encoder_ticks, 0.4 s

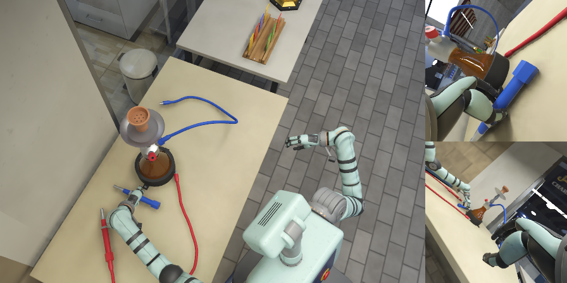R joints -8 30 62 127 137 -100 -10, 330 -420 910, 47 33 -82, 67 47 57, 30, tips 13 18 104, 18 61 105, 3 61 105. L joints 62 18 4 57 84 -88 -45, 696 132 778, 26 -18 -95, -29 92 -25, 19, tips 13 -25 104, 18 -55 105, 4 -57 105. Torso joints 149. Base. Camera 137 306 2260, 30 -35 -89, -75 -66 0
1962,2393,2758,3490,3603,915,1937,30,13,18,104,18,61,105,3,61,105,2757,2249,2095,2695,3004,1046,1534,19,13,-25,104,18,-55,105,4,-57,105,149,0,0,2048

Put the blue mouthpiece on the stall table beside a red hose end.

1962,2393,2758,3490,3603,915,1937,29,12,18,105,18,60,105,3,61,105,2778,2266,2088,2737,3026,999,1608,4,15,-46,97,17,-41,100,4,-50,103,149,0,0,2048
